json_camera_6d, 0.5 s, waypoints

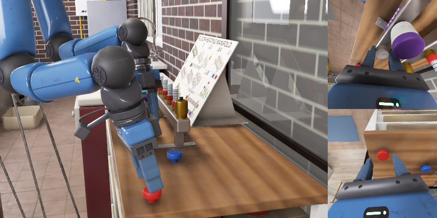R -29 131 729, 26 91 33, -35 -23 91, 57. L -45 24 980, 15 99 2, 85 -14 50, 38. Base. Camera 1261, -2 -97 -25
{"right": {"position": [-0.029, 0.131, 0.729], "rotation": [-0.900, 0.351, -0.259, -0.350, -0.227, 0.909], "gripper": 0.057}, "left": {"position": [-0.045, 0.024, 0.980], "rotation": [-0.500, 0.060, 0.864, 0.852, -0.145, 0.503], "gripper": 0.038}, "base": [0.000, 0.000, 0.000]}

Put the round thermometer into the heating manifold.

{"right": {"position": [-0.026, 0.154, 0.737], "rotation": [-0.901, 0.350, -0.256, -0.347, -0.227, 0.910], "gripper": 0.057}, "left": {"position": [-0.044, 0.023, 0.980], "rotation": [-0.500, 0.061, 0.864, 0.852, -0.144, 0.503], "gripper": 0.055}, "base": [0.000, 0.000, 0.000]}
